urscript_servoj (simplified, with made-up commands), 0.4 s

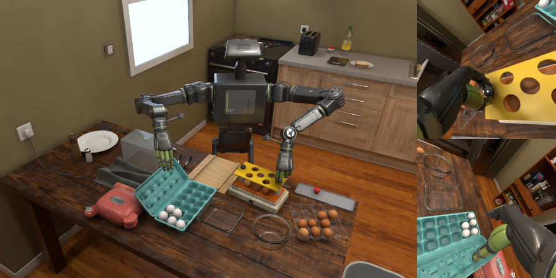R joints 78 69 -61 98 -98 71 -169, 523 -351 1056, 0 1 -100, 96 30 0, 96, tips 15 -12 123, 21 106 124, 4 106 125, -13 107 122, -28 104 102. L joints 110 47 -128 118 51 -47 75, 484 172 924, 0 2 -100, -97 25 0, 19, tips 14 -30 125, 24 -64 126, 6 -64 125, -10 -41 57, -21 -40 52. Torso joints 422. Base. Camera 1745 -165 1910, -86 0 -52, -1 100 1
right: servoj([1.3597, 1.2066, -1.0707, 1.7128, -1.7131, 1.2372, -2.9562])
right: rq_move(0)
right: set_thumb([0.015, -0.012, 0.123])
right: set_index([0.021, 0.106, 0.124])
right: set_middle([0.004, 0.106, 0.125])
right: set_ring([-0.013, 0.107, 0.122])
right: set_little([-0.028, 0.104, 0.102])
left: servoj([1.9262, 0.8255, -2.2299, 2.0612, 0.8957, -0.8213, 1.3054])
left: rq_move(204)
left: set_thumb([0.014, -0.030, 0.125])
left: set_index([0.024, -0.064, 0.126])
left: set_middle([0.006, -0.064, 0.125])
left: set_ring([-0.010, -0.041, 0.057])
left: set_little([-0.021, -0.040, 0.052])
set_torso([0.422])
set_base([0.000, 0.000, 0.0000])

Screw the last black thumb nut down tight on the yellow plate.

right: servoj([1.3611, 1.2078, -1.0700, 1.7157, -1.7132, 1.2392, -2.9544])
left: servoj([2.0597, 0.8053, -2.4407, 1.9312, 1.4534, -0.3810, 0.4071])
left: rq_move(245)
left: set_thumb([0.017, -0.047, 0.119])
left: set_index([0.022, -0.052, 0.122])
left: set_middle([0.005, -0.054, 0.121])
left: set_ring([-0.010, -0.044, 0.055])
left: set_little([-0.021, -0.042, 0.051])
set_base([0.000, 0.000, 0.0005])
